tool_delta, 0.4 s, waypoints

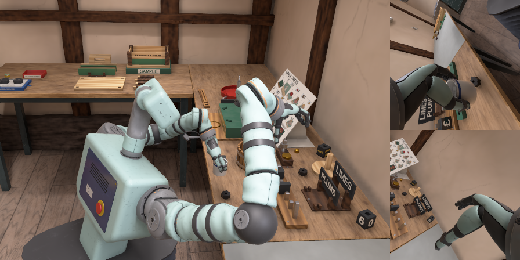R 275 466 890, 30 94 16, 82 -34 45, 81, tips 13 -10 103, 18 89 104, 3 90 105. L 117 788 1200, 32 94 12, -37 1 93, 48, tips 12 -5 105, 18 -65 105, 3 -67 105. Base. Camera 1689, 1 47 88, 100 -3 0

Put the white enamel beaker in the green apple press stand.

R500500499500500500500 L501547500501501505485t501478498i499514497m500508498 B500500500
